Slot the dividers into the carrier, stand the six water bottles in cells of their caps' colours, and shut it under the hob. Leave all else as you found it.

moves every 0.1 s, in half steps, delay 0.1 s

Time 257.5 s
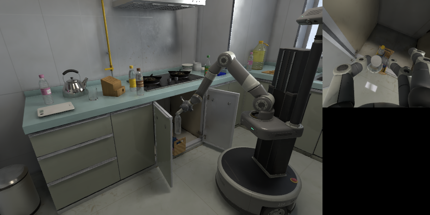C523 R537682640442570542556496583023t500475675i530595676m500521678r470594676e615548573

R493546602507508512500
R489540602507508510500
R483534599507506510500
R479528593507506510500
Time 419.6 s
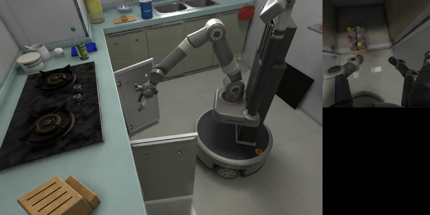C543 R446730498446584495489499599069t500453676i530625657m500545678r470625657e558611504

R499608447500502510500
R505612452499500513500
R508614457497498515500
R511614462497496515500
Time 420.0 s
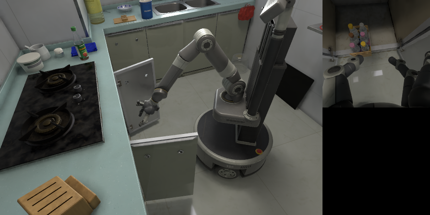C543 R446755485440580494488498599069t500453676i530625657m500545678r470625657e543621495

R514614464498494517500
R516616465498492517500
R515618468497492515500e421598486
R511618470497490513500e425608487
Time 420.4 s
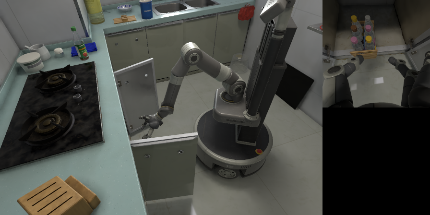C543 R449781476432572489483499599069t500453676i530625657m500545678r470625657e525640491

R509618471497488513500e432614492
R506618474498488511500
R503618477498490509500
R496612483498492507500
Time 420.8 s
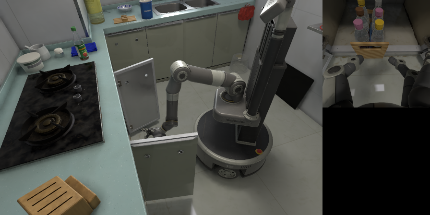C543 R450807469428567482474499597069t500453676i530625657m500545678r470625657e512667490

R491600488499494504500e473608500
R488576495500496502500e486578493
R489552498
R492526502
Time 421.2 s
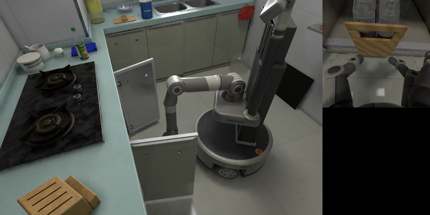C543 R448827466427564478470499595069t500453676i530625657m500545678r470625657e508685489

hold
hold
hold
hold
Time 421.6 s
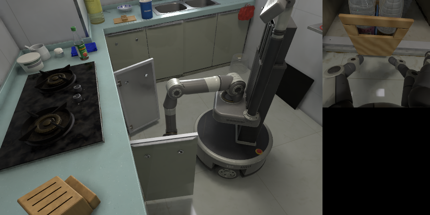C543 R448829466427565478470499596069t500453676i530625657m500545678r470625657e508686489

R500500500
R493508496
R481520490
R472528486
R470526485500502502500
R474520486
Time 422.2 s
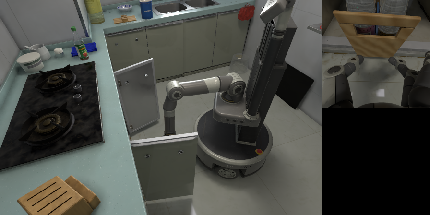C543 R444833464427564478470499596069t500453676i530625657m500545678r470625657e508691488

R477512489
R476504494
R476500494
R471500491
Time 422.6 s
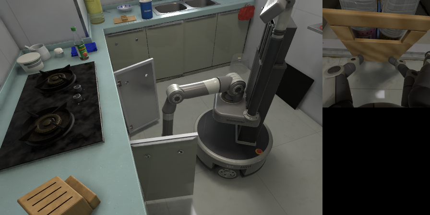C543 R438836461426564479471499596069t500453676i530625657m500545678r470625657e508695486

R454498487e501510487
R440498482
R440498484t500500501
R443498485
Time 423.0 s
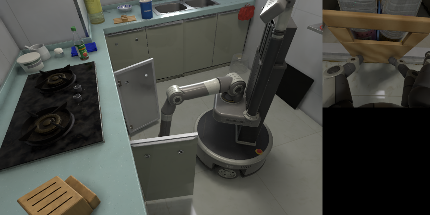C543 R430837459427565479471499596069t500452675i530625657m500545678r470625657e508698485

R440498484
R442498481m500502501e505522486
R442498481500500502500e504528485
R444496483e503528489
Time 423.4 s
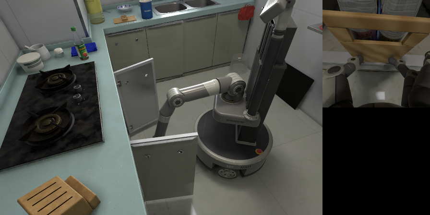C543 R421837456427565478471499596069t500452676i530625657m500545678r470625657e508701484

R449496486e504526491
R454496487e504526491
R457496486e502528493
R460496487e505524495
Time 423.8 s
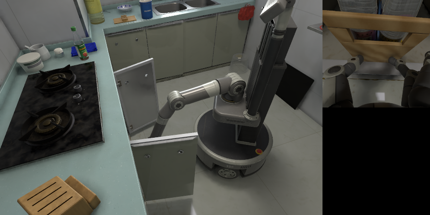C543 R412837453427565478471499596069t500452676i530625657m500545678r470625657e509706482

R460494489e505524495
R467494490e503522495
R478494493e501514498
R496492499e500498498
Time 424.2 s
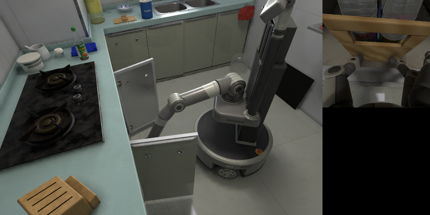C543 R407837452427565479471499596070t500452676i530625657m500546678r470625657e510710482

R518486506t500499500e496476501
R545478514m500501500e493452504
R564478519m500500499e493442506
R564468519m500499500e496434507
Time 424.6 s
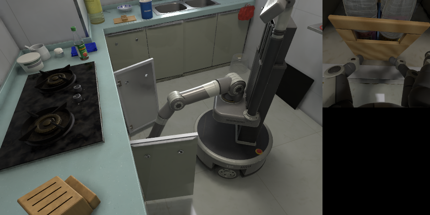C543 R411835453426564479471498596071t500452676i530625657m500547679r470625657e509704482

R560458520m500499500
R558444519t500501500
R558428517e508408508
R558412517e514400509
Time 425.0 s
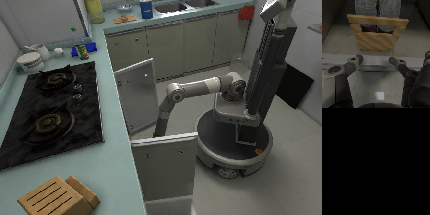C543 R427823458426564479471498596071t500452676i530625657m500546678r470625657e509683484

R558408519e520396516
R558404519e526396514
R558406519e533400510
R556408519e538404513
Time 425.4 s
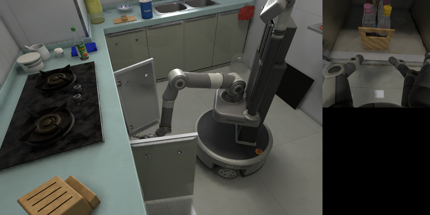C543 R438805462426564479471498596070t500452676i530625657m500546678r470625657e513665487

R556412517e543410516
R546426513e541424515
R533444510e531444511
R520466507e520466507
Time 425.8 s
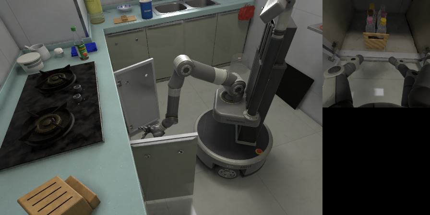C543 R450786465426564479471498596070t500452676i530625657m500546678r470625657e522646489

R509486504e509486504
Re502498501
hold
hold
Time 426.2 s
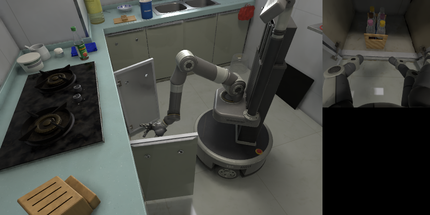C543 R453782467426564479471499596070t500452676i530625657m500546678r470625657e525641490

Rt500505501i500495505m500498501r500495504
Rt500524505i500473520m500493505r500476518
Rt500551503i500429533m500480509r500431532
Rt500573491i500405528m500472509r500405527
Rt500574478i500418513m500472505r500414513
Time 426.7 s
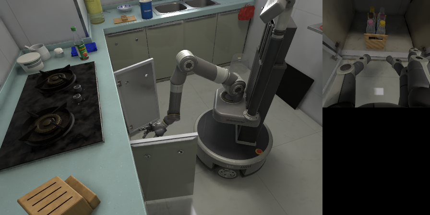C543 R453782466426564478471499596014t500494681i530560690m500531688r470565689e524641490

Rt500551478
Rt500531482i500481498m500481498
Rt500525482m500479498r500491499
Rt500524482m500479499
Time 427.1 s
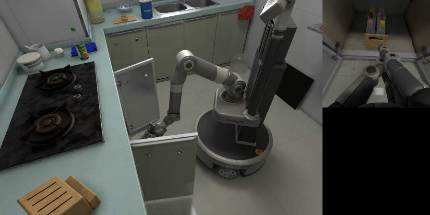C543 R453782466426564478471499596000t500521676i530512690m500537692r470514689e524641490

R505488497t500523482m500480499
R515466494501498496500t500522482m500480499
R514440482502496491500t500521482m500476498
R508418465503494487500t500522480m500477498
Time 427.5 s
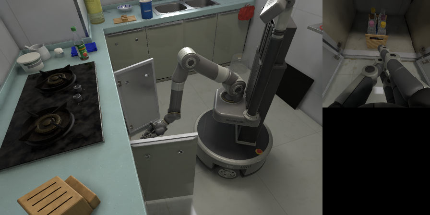C543 R455775465429566478470499595000t500522675i530513690m500539692r470512689e530634491

R501402446506492482500t500521481
R498396439508492482500t500522479m500479499
R496394433508490482500m500484499
R499394435506490482500t500518482m500480499
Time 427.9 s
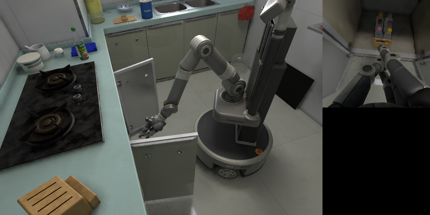C543 R455756454438575477464498593000t500523673i530513690m500539692r470511689e544621489

R503392437504490485500t500520480
R511392442505490488500t500516483m500480499
R518390446504492493500t500517483m500481499
R527390450503492495500t500518483m500482499e562470510
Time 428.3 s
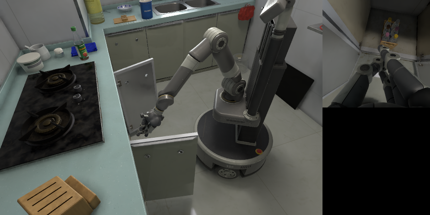C543 R458728439448582476457499590000t500520672i530513690m500537692r470511689e565609486

R532392455501490496500t500518484e559472521
R535394459500490498500e559476521
R540394453500490500500t500519484
R543396455500490500500t500519485m500484498
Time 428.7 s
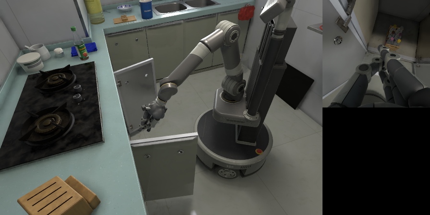C543 R467704429451583473450499587000t500519673i530513690m500536692r470511689e578604491

R546400452498488500500m500484498
R547404447498488500500m500484498
R549408439498488500500t500520486m500489498
R550412434498488500500t500520486
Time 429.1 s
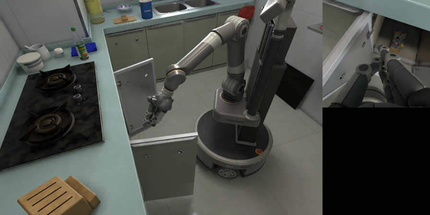C543 R476685418453582468444499583000t500518673i530513690m500536692r470511689e586601494

R552420428498486500500t500519486m500492498
R557428420498484500500m500492499
R560442416500484500500t500514488m500489499
R563458411502482500500t500515487m500487500
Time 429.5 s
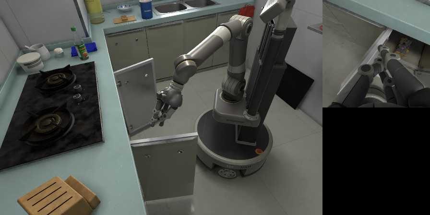C543 R491666399456582462434499575000t500525670i530513690m500540691r470511689e591601494

R565480404501480498500
R567502404501482498500t500512489m500487500
R566526408501482498500t500513488m500488500
R563550413501482496500t500514488
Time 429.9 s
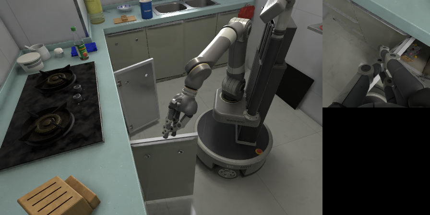C543 R506666378464583458424499565000t500525669i530513690m500541691r470511689e588602488

R553572430501486496500t500517485m500487499
R543588446501488498500t500512490m500487499
R527590467t500514488
R511582487500496500500t500514489m500487499
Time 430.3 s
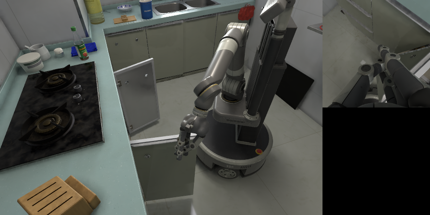C543 R515682366469585457419500558000t500526669i530513690m500541691r470511689e584604482

R508562517500500500500t500512491m500487498
R515538552500506498500t500512490m500486498
R518516582498510500500t500513489m500486499
R512504602498512500500t500515487
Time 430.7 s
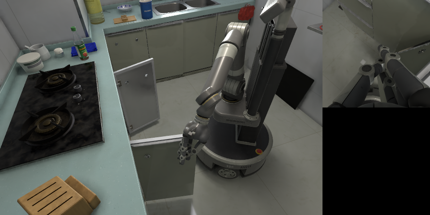C543 R518694373468585457420500560000t500528668i530513690m500541690r470511689e585604482

R504500612500514500500t500514488m500486500
R495502616501516498500t500511490r500503500
R486500612501518498500t500511490m500483499
R475502609501520498500t500509491m500483499r500502500
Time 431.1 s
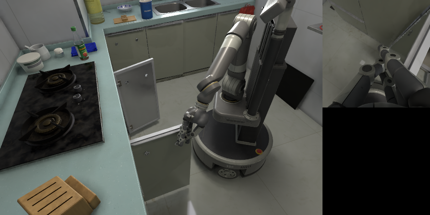C543 R517694400463584461428500570000t500528668i530513690m500542690r470511689e600600500

R464502607503520497500t500511490m500485499
R455500603505520497500t500510491r500499500
R448500599503522497500t500511490
R441502595500524502500t500512489m500485500
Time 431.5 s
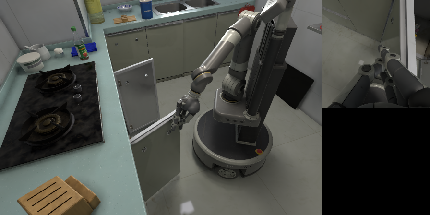C543 R509694421460586468438500579000t500527668i530513690m500541690r470512689e605599505

R433504588497524505500t500510490m500486500
R426506584498522507500
R417508576498520507500t500512490
R411506567498520507500t500514489m500486499
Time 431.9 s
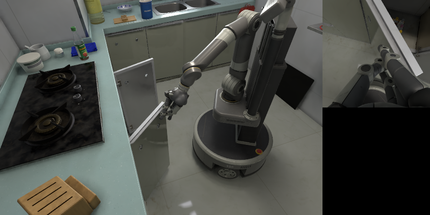C543 R493696441452584474453500588000t500526668i530513690m500541691r470511689e605599506

R405506558499518506500t500513490
R399506549499514504500i500495498
R395506542499512504500t500511492m500485498
R396504531499512506500t500511491i500501499
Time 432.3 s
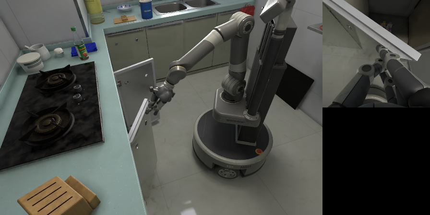C543 R471697453446582479464500593000t500528668i530505688m500541691r470511689e594600501

R406504519498510507500t500512490i500506501
R418504511t500509491i500509502m500485499e442514473
R430504507499504504500t500510491m500485500e449516475
R436502499t500510490i500506501
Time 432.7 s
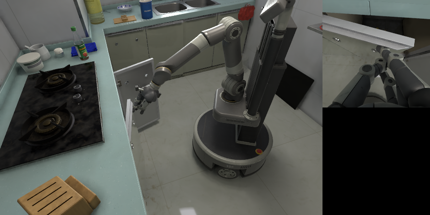C543 R449698456443580482470500595000t500528667i530510688m500542690r470511689e576604494

R445502501t500512489i500504501m500485500
R460502497499502502500t500510491i500504501m500483499
R472502494i500499500m500484499
R476500495t500511490i500497500m500485499
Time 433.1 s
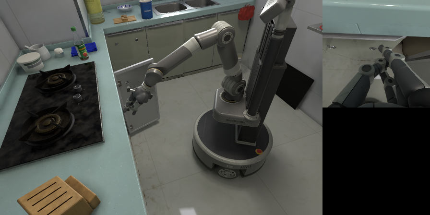C543 R439699456441579482471500596000t500528667i530515689m500542690r470511689e569607491

R483500496t500510492m500484499
R493500498t500512491
R504498501500500502500t500510492m500485499
R520498505t500512491
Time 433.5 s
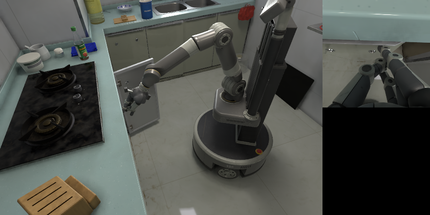C543 R438699456441579482471500596000t500528668i530512689m500542690r470511689e567607491

R531500509t500509492m500484499
R531500509t500511490m500485499
R524500506
Rm500483499
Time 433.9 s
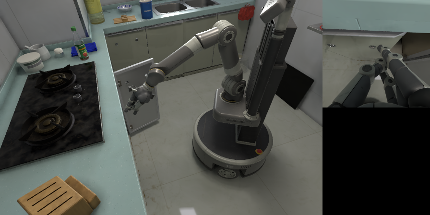C543 R443699457441578482471500596000t500529667i530512689m500542690r470511689e572605492

Rt500511490m500485499
Rt500509492m500484499
Rt500510492m500483498
R506494509t500512490m500485499
R517484527500502500500t500514488m500485499
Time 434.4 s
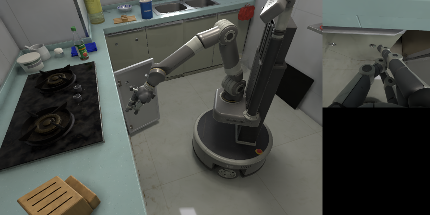C543 R444699458441579482471500596000t500529667i530512689m500541690r470511689e574605493

R519474553500506500500t500511490
R514474583500512500500t500511490m500484500
R505476604500516500500t500509492
R496476612500516502500t500511491m500481499
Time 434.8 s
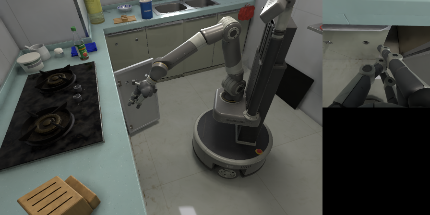C543 R447694469440578485476500597000t500530667i530512689m500543690r470511689e579603497

R491474615500518502500t500509492m500484499
R491474617500520500500t500511490m500483498
R491470615500522500500t500510492m500483498
R488466614500522500500t500509493m500484499
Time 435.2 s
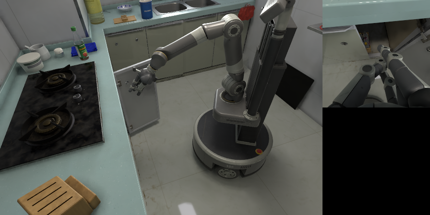C543 R446687498437578495492500600000t500529667i530512689m500542690r470511689e583602502

R486462612500522500500t500508493
R484460611502522500500t500511490
R483456609502524500500t500509492m500484500
R481456608500522498500t500510491
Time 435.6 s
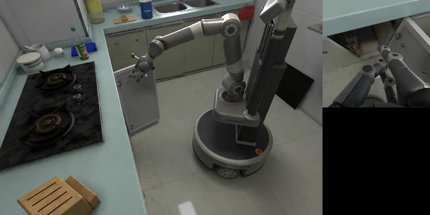C543 R443680521437578504507500600000t500530667i530512689m500542690r470511689e581602504

R481456608500520498500m500482499
R481456609502520500500t500511490m500484499
R482458611502520500500t500509492m500483499
R484466613500520498500m500484499
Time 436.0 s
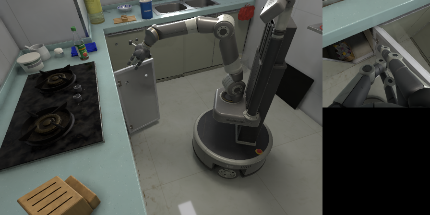C543 R439670545440579514523500597000t500529667i530512689m500542690r470511689e574604506

R488474614500520498500
R493480617500518498500t500511491m500482498
R502496619499518496500m500484498
R510516617499518494500t500509493m500483498
